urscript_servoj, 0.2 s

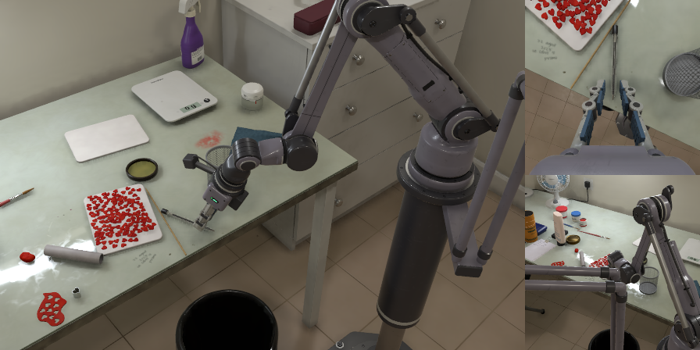R joints -16 44 162 -15 70 -142, 482 74 37, 40 -14 -90, -34 -94 0, 25. Camera 282 922 917, 7 -75 -66, -99 -11 2
servoj([-0.2716, 0.7600, 2.8335, -0.2658, 1.2165, -2.4708])
rq_move(195)

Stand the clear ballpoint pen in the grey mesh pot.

servoj([-0.2672, 0.7788, 2.8439, -0.2641, 1.2156, -2.4756])
